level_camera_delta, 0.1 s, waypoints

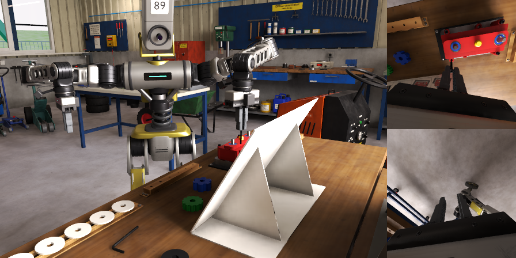R -464 280 1134, 0 100 -1, -53 1 85, 28. L 156 261 1042, -1 100 0, 85 1 53, 8. Base. Camera 412, 0 25 97, 100 2 0

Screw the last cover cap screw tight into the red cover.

R499500500500499500500 L500509499500500500492 B501500500
